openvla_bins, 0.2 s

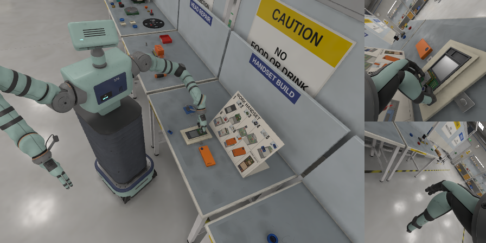R -500 236 849, -8 65 75, 74 55 -40, 81, tips 13 -10 103, 18 89 104, 3 90 105. L 120 54 1314, -9 66 75, -40 -71 58, 20, tips 13 -17 91, 14 -61 91, 5 -37 62. Base. Camera 1041, 8 -65 -75

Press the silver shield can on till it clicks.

128 128 128 128 128 128 255 128 128 128 128 128 128 128 128 128 128 130 131 128 128 128 64 128 128 128 128 128 128 128 128 128 128 128 128
